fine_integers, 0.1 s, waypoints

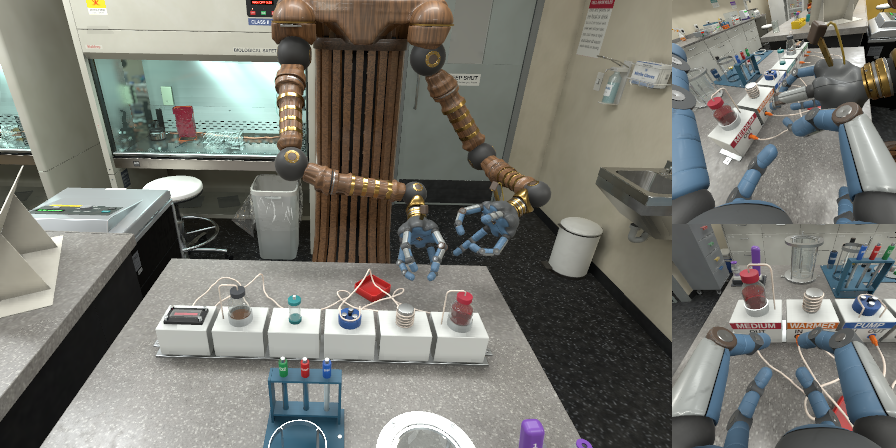R 678 189 143, 88 1 -48, -33 -70 -63, 60, tips 0 -40 179, 40 0 179, 0 40 179, -40 0 179. L 618 317 214, 42 -83 -37, -63 -56 53, 35, tips 0 28 163, 146 0 157, 0 -27 163, -145 0 158. Base. Camera 1659 -47 812, -88 -2 -47, -3 100 2
67769,18934,14343,-22227,9172,-13118,6004,0,-3988,17912,3967,32,17903,2,3976,17881,-4005,-6,17879,61789,31671,21381,20137,-5024,9209,3545,0,2783,16319,14604,1,15734,-19,-2721,16292,-14548,2,15759,0,0,0

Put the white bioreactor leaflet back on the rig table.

66680,17139,15494,-22262,9202,-13169,6002,0,-3926,17912,3977,42,17898,-9,3973,17910,-4015,-23,17869,61788,31727,21370,20133,-5101,9246,3530,0,2827,16221,14596,1,15782,-25,-2739,16285,-14542,2,15762,71,14,-10
